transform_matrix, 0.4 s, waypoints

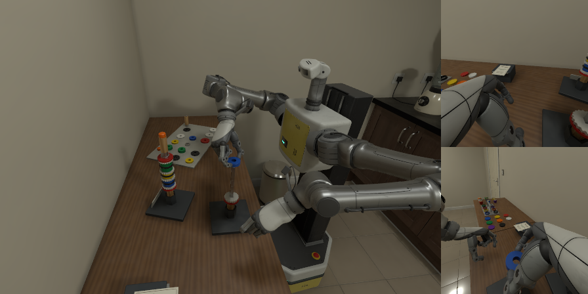R 493 255 276, -32 38 -87, 77 63 0, 24, tips 15 23 122, 17 77 123, 7 49 67, -11 47 60. L 477 402 143, 23 -45 -87, -90 -44 0, 35, tips 14 -16 126, 16 -86 127, 7 -47 80, -11 -43 71. Base. Camera 690 834 710, -21 -83 -52, -97 23 2
right matrix: -0.548 0.775 -0.315 0.493 0.675 0.632 0.380 0.255 0.494 -0.004 -0.870 0.276; gripper: 0.024; thumb: 0.015 0.023 0.122; index: 0.017 0.077 0.123; middle: 0.007 0.049 0.067; ring: -0.011 0.047 0.060
left matrix: 0.383 -0.896 0.225 0.477 -0.776 -0.444 -0.448 0.402 0.501 -0.003 -0.865 0.143; gripper: 0.035; thumb: 0.014 -0.016 0.126; index: 0.016 -0.086 0.127; middle: 0.007 -0.047 0.080; ring: -0.011 -0.043 0.071
base: 0.000 0.000 0.000

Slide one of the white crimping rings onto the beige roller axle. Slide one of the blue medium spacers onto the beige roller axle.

right matrix: -0.547 0.775 -0.316 0.493 0.675 0.632 0.381 0.255 0.494 -0.005 -0.869 0.254; gripper: 0.009; thumb: 0.019 0.037 0.119; index: 0.019 0.063 0.119; middle: 0.007 0.049 0.068; ring: -0.011 0.046 0.061
